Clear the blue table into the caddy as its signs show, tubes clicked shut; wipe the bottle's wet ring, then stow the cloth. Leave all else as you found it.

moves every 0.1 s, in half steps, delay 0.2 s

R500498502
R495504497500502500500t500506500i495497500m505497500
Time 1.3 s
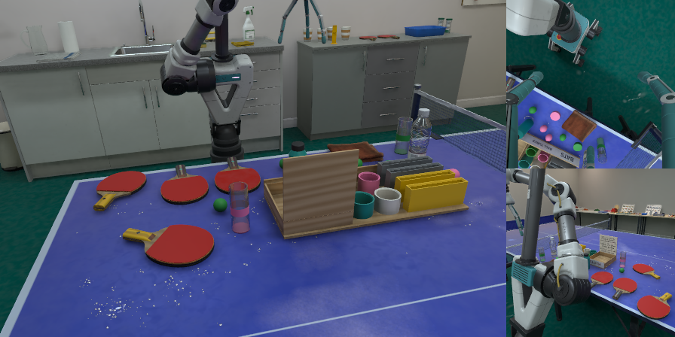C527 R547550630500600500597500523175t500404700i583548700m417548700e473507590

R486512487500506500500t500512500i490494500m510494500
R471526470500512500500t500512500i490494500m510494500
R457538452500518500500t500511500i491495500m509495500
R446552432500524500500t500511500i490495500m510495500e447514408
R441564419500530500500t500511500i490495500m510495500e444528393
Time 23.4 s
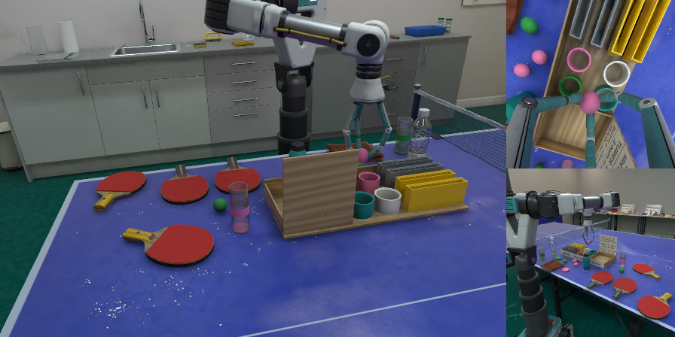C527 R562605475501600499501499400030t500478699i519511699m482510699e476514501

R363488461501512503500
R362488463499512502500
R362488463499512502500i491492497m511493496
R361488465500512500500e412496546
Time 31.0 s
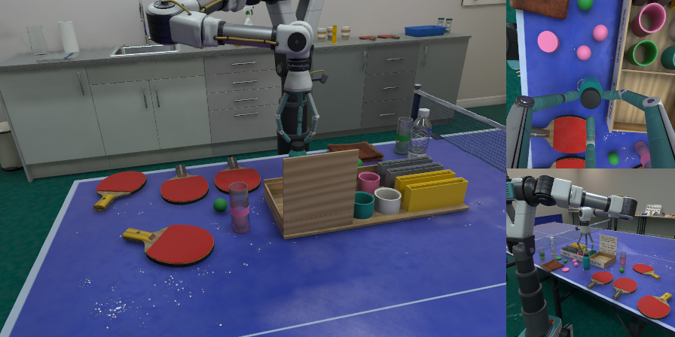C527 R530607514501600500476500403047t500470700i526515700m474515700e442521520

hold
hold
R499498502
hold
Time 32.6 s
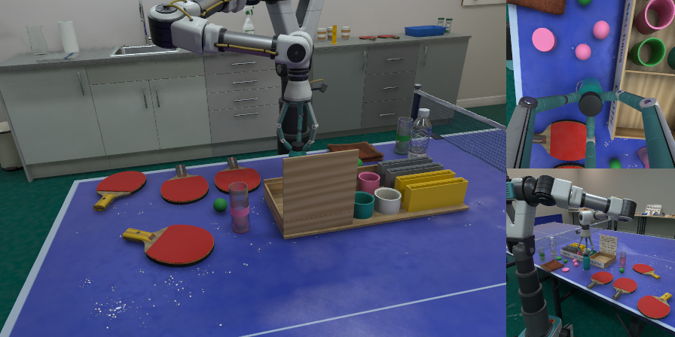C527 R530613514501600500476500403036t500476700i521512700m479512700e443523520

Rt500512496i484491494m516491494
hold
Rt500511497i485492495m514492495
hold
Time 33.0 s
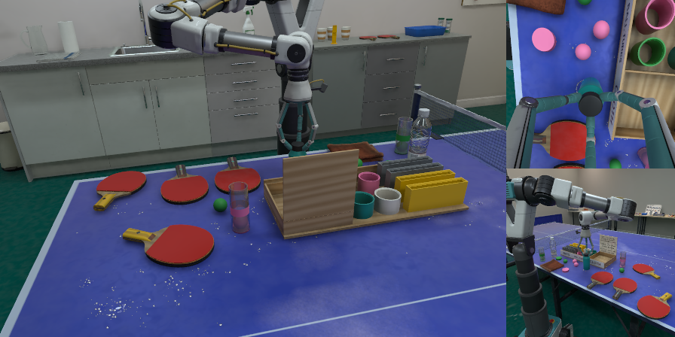C527 R530613514501600500476500403034t500477699i520511699m480511699e443523520

R501490503
R501478503
R502460501
R504442500
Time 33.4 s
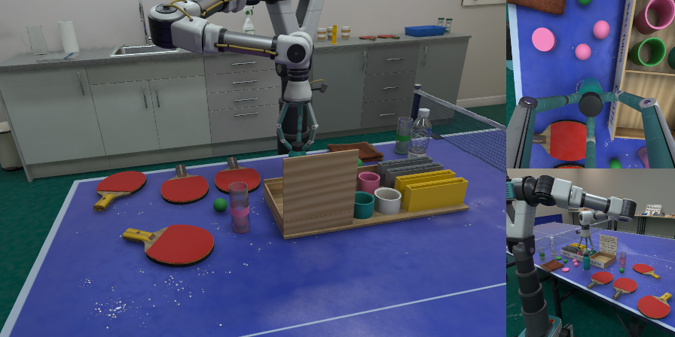C527 R530613514501600500476500403034t500477699i520512699m480512699e443523520

R515424490
R531410474501500503500t500512497i484490495m517491495
R548410452t500514496i482489493m519490493
R564424428t500515495i479488492m521488492
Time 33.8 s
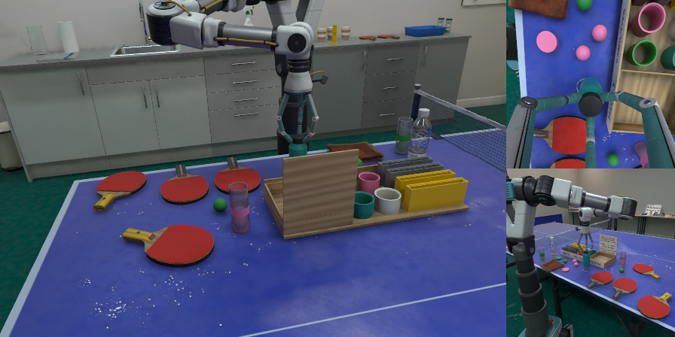C527 R530606513501600500476500403034t500477699i520512699m480512699e442521519

R572446410
R576468398m520488493
R577484392t500515496e582504461
R578494388
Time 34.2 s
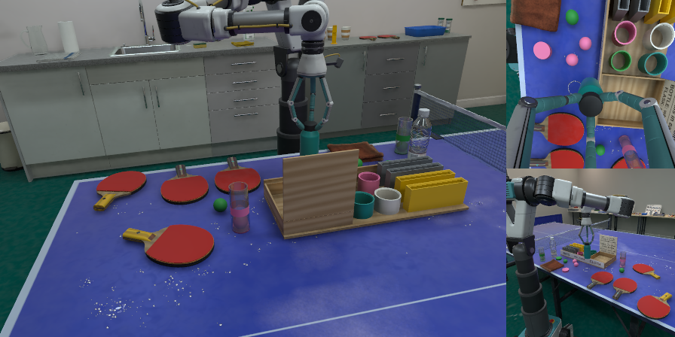C527 R539593503500600501476500403033t500478698i520511699m480512699e452521513

R578500388
R576504387
R572508394
R566508404
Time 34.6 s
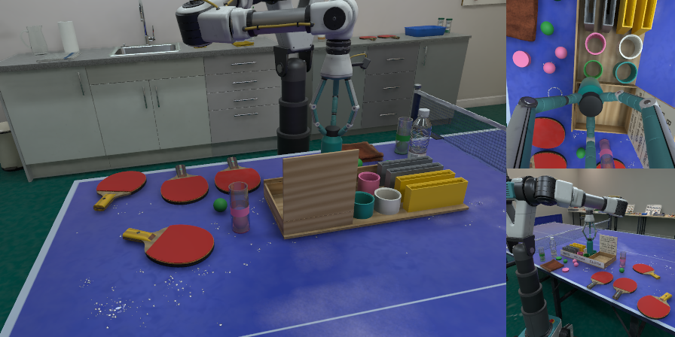C527 R553592482499600501476501403033t500478698i520512699m480512699e471522506

R553510422
R539510444
R523510467
hold
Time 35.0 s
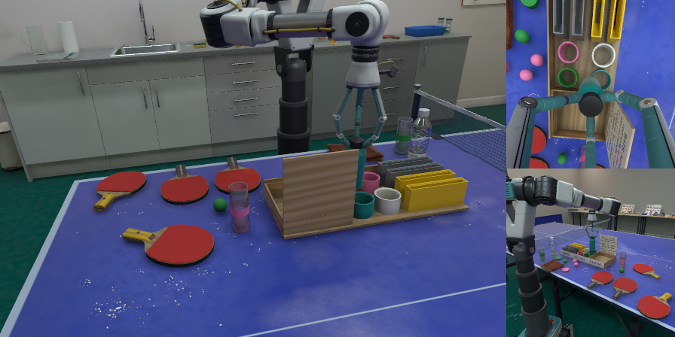C527 R563594467499600501476501403033t500478698i520512699m480512699e482522503

R505500496
hold
R501498503498500499500
hold
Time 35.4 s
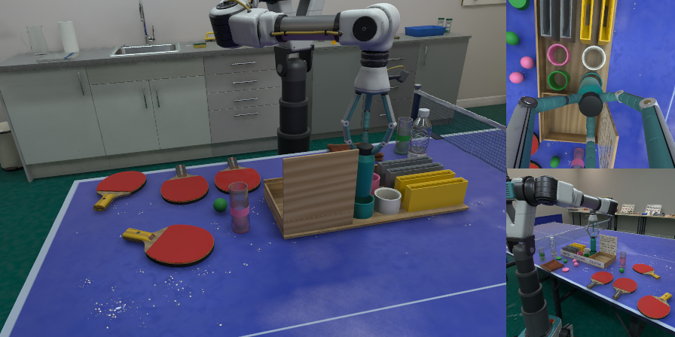C527 R566595463499600501476501403033t500478698i520512699m480512699e486523502

hold
R503504502
R505514498
R505524498
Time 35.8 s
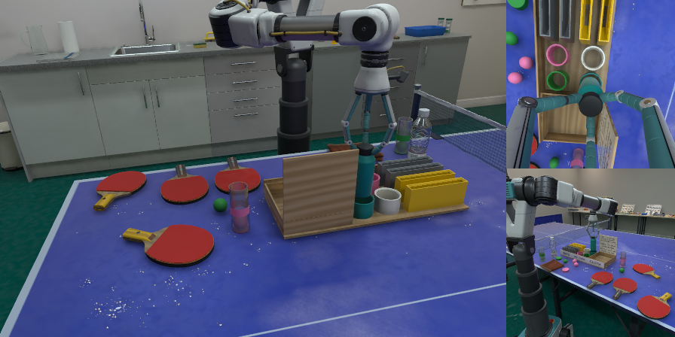C527 R566596462500600500476500403033t500478698i520512699m480512699e486523503

R504528500
R502532504
R502536505
R500542504
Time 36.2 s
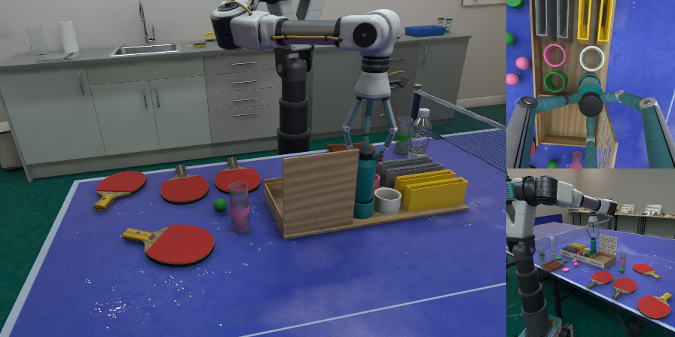C527 R566600462500600500476500403033t500478698i520512699m480512699e487525503

R499544502
R499540502
R501532503
R501518503
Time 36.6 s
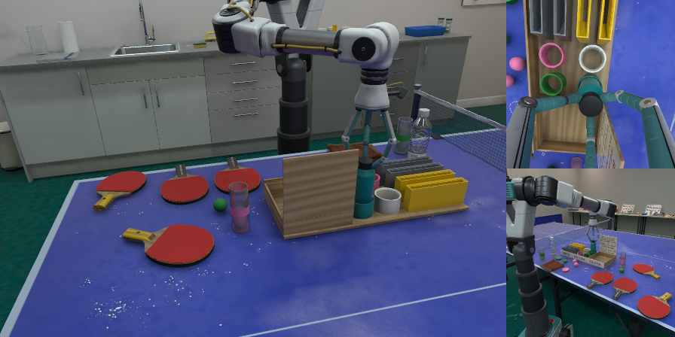C527 R566607462500600500476500403033t500478698i520512699m480512699e488528504

hold
hold
hold
R500498504t500510498i484491495m516491495
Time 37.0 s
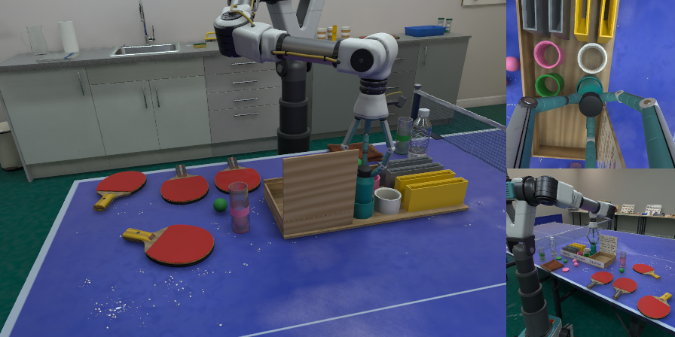C527 R566611462500600500476500403033t500478698i520512699m480512699e488529504

Rt500504499i494497498m505497498
Rt500499500i501500500m499500500
R501498503i501501500m499501500
Rt500498500i502501500m499501500
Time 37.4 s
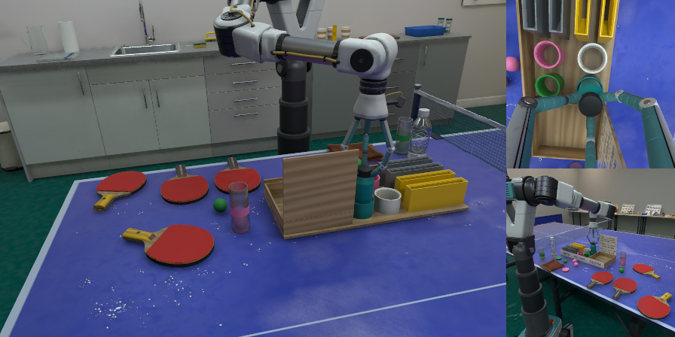C527 R566611462500600500476500403034t500477699i520512699m479512699e488529504

Rt500498500i502501500m498501500
Rt500495500i505503500m495503500
Rt500495500
Rt500496500
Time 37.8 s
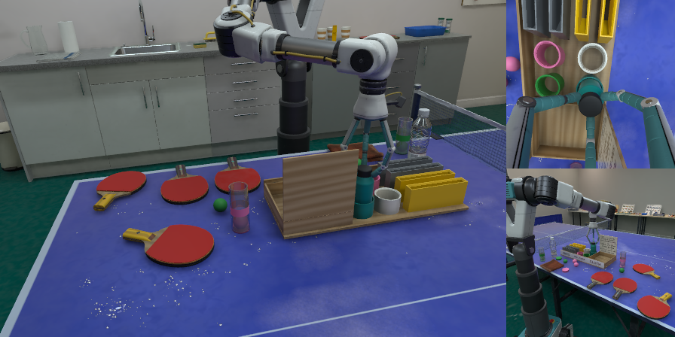C527 R566611462500600500476500403040t500474699i523513699m477513699e488529504

hold
hold
hold
R501482503t500500501
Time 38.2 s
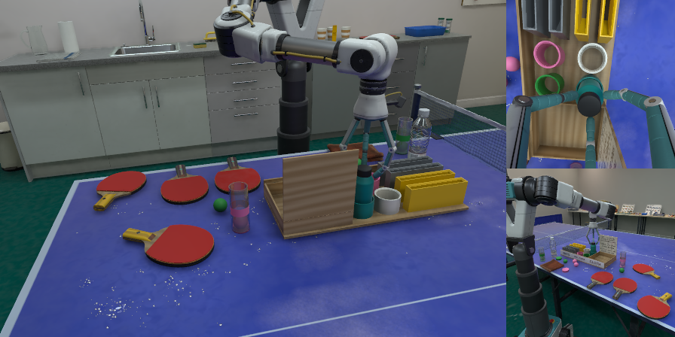C527 R566611462500600500476500403049t500469699i527515699m473515699e488529504

R500468504
R500454509500502500500
R498452520500506500500
R492458542500508500500
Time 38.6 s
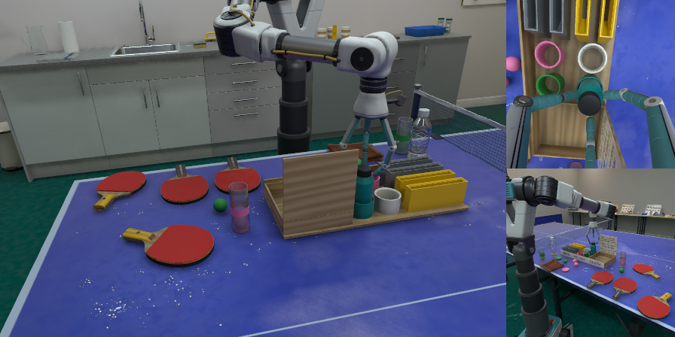C527 R566609462500600500476500403049t500469700i527515699m473515699e488528504

R488470567500510500500
R481490595500510500500
R477508613500512500500
R474526623500512500500
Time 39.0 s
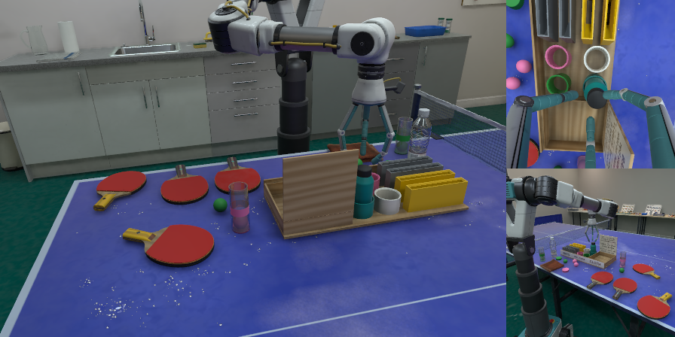C527 R566602467500600500473500404049t500469700i527515699m473515699e484526504

R472538627502512501500
R471546624502510501500
R469550623502510501500
R470554621502510501500
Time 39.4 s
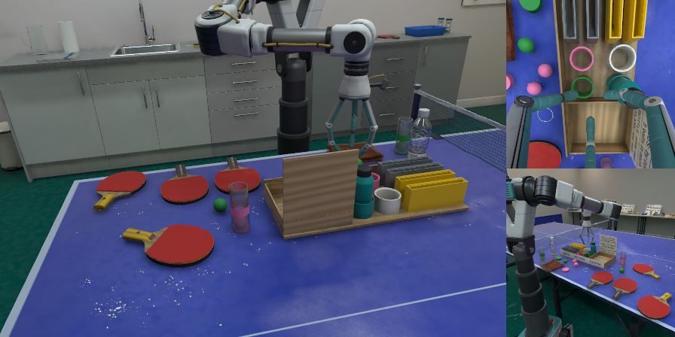C527 R561607488500600499466499406049t500469700i527515699m473515699e473529507

R470558618500512500500
R471562617500512500500
R472564610500512500500
R475562596502510501500
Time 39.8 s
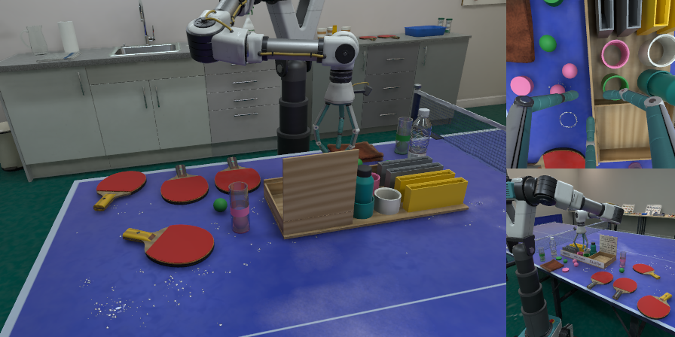C527 R556616508500600499460499408049t500469700i527515699m473515699e467534511

R481558579502510501500
R488550553500508500500
R494542531500508500500
R497526514
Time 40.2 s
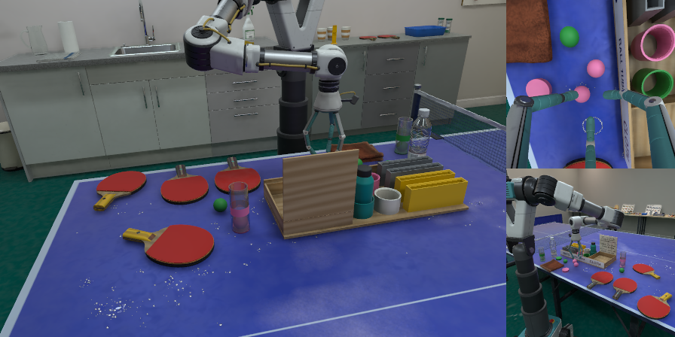C527 R552625521500600500455500411049t500469700i527515699m473515699e465538513

hold
hold
hold
R501498503
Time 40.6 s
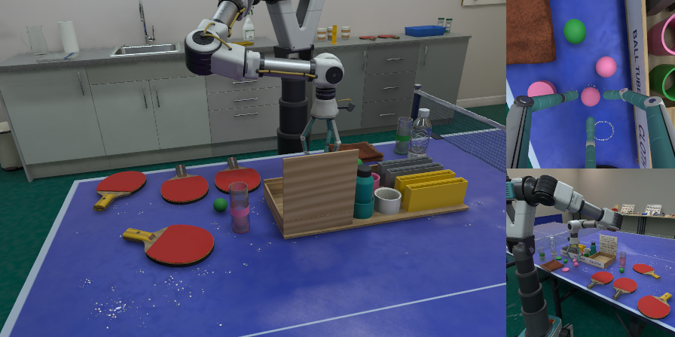C527 R551631525500600500452500412049t500469700i527515699m473515699e465541515

hold
R501502503
R501512503
R501522503
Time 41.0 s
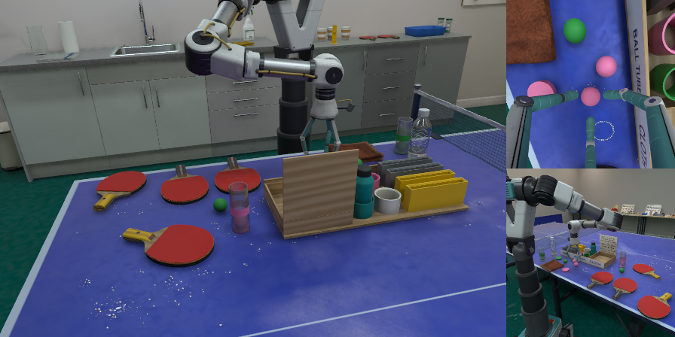C527 R551631525500600500452500412049t500469700i527515699m473515699e465541515

R501530503
R501530503
R501528503
R501522503t500506500i495497500m504498500
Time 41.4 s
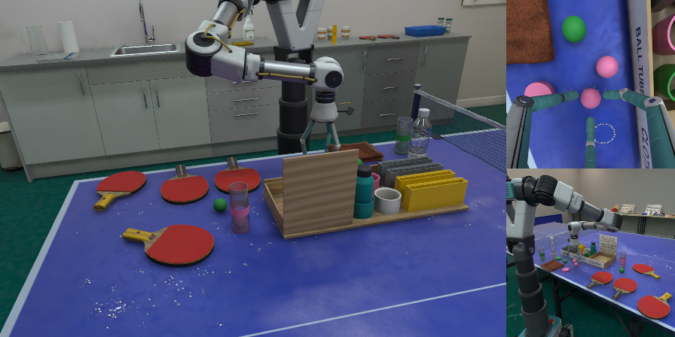C527 R551635525500600500452500412049t500469700i527515699m473515699e465543515

Ri491495500m509495500
R501506503t500506500i496498500
Rt500506500i496498500m504498500
Rt500504499i497498499
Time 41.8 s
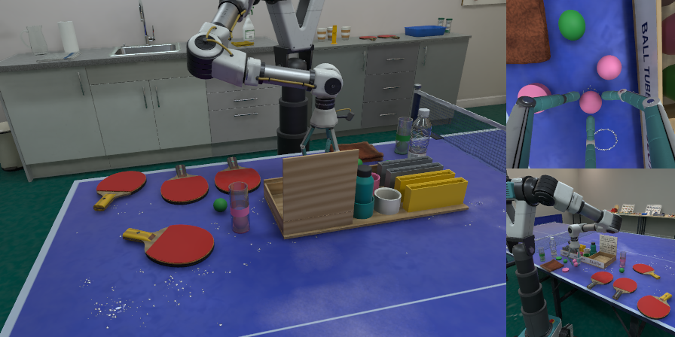C527 R551638525500600500452500412040t500474700i523513699m476514699e466544516

Rt500507498i490494497m507495498
Rt500507497i489493496m510494496
Rm510493497
Rt500507498m510494497
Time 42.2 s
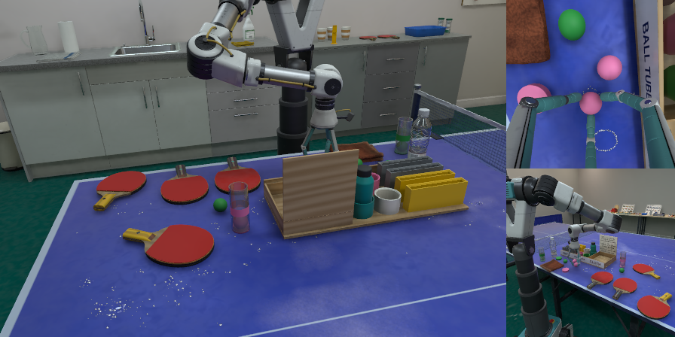C527 R551639525500600500452500412036t500476700i521512699m479513700e466544516

Ri490494497
R501496503t500508498m510495497
R501484503i490494497
R500470500i489494497
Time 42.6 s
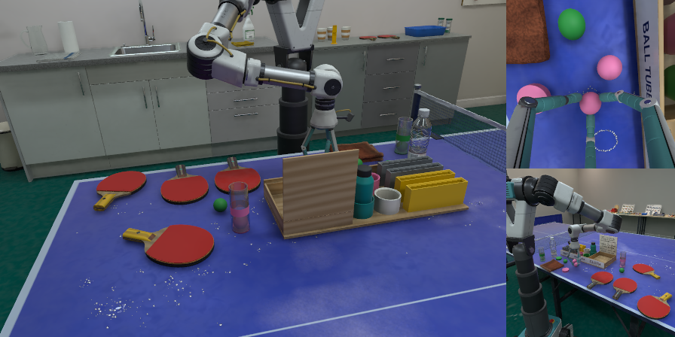C527 R551639525500600500452500412033t500477699i519511699m480511699e466544516

R495456493m510494497
R485448482
R464444461500498500500t500508498m511494497
R446442442
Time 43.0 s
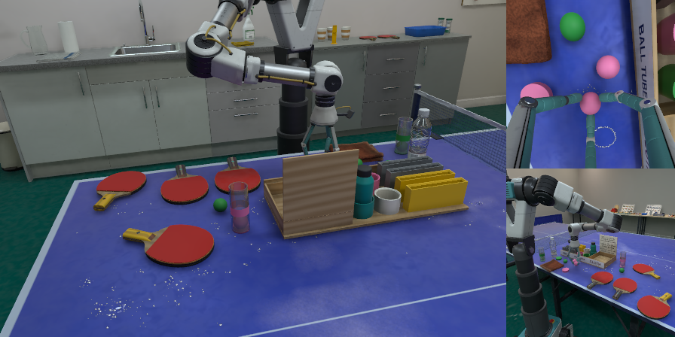C527 R550634524500600500452500412032t500477699i519511699m480511699e464541515

R432444425
R424446415i488493496m512494496
R419448408t500509498
R418450405
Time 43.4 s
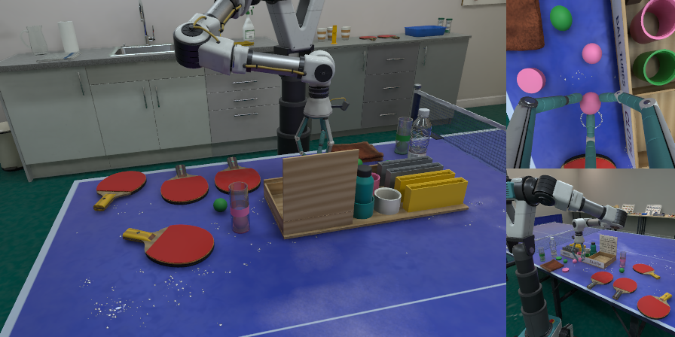C527 R542625515500600500453500412032t500478699i519511699m480511699e454533516

R415452406m512493496
R416454404500502500500
R415454406
R415456406
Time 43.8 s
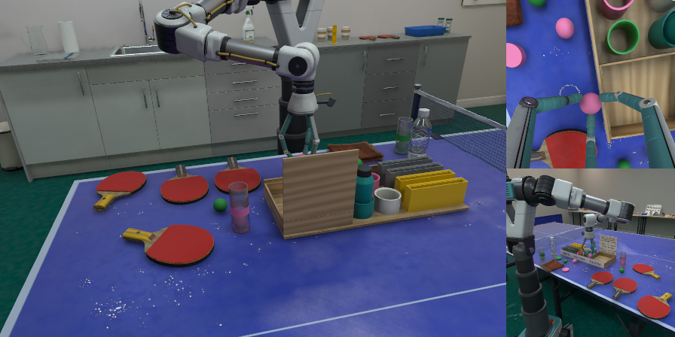C527 R530618501500600500453500412031t500478699i519511699m481512699e445526519

R414458405
R414460405
R414460405
R413462407
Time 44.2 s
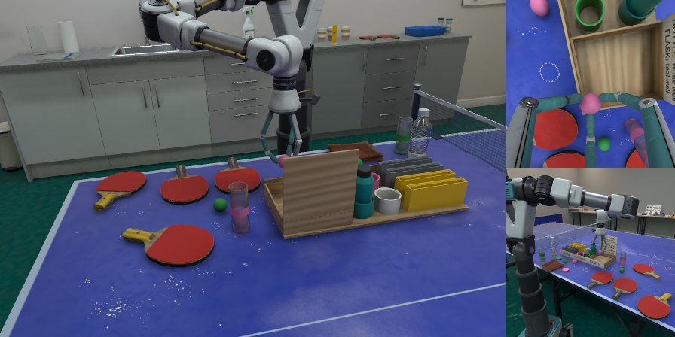C527 R514611483500600500452500412031t500479699i518511698m481511699e437518523

R413464407
R412468408
R419476415i487494497m513493496
R429484427
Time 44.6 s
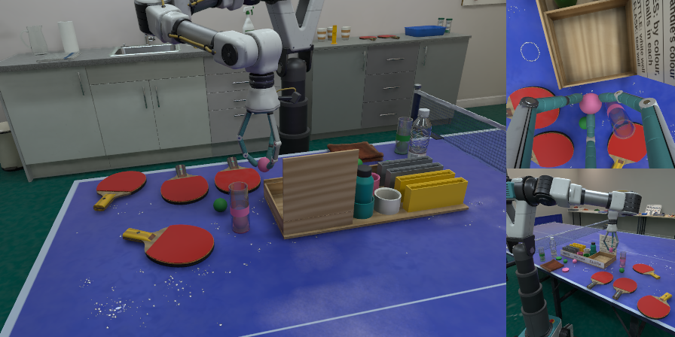C527 R499605467500600500452500412030t500479699i518511698m481511699e434515525

R447492444
R462498462
R479500481
hold
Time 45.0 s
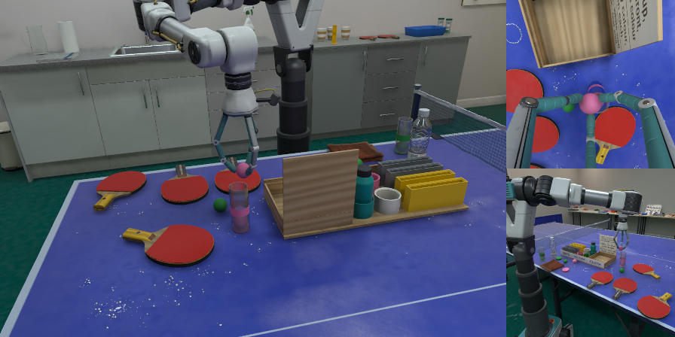C527 R488603454500600501452501412030t500479699i518511699m481511699e434514524

hold
R501498503
hold
hold
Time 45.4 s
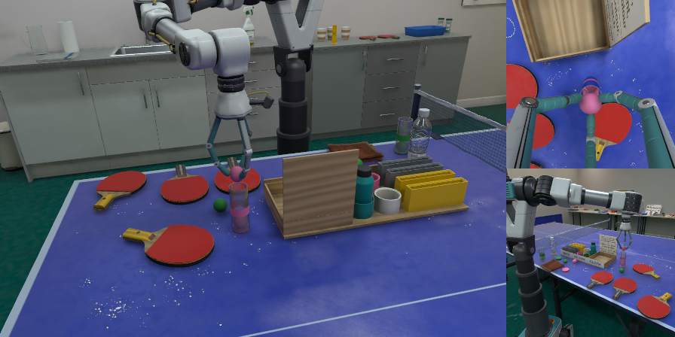C527 R486603453500600500452500412030t500479699i518511699m481511699e434514524

hold
hold
R502496504
hold
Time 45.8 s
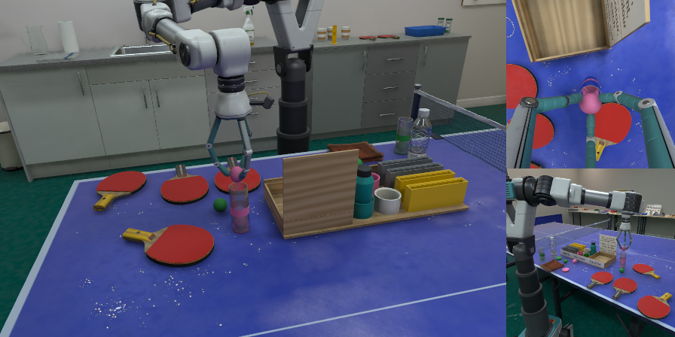C527 R486603452500600500452500412030t500479699i518511699m481511699e435514524

hold
R503510502
R503522502
R502534504
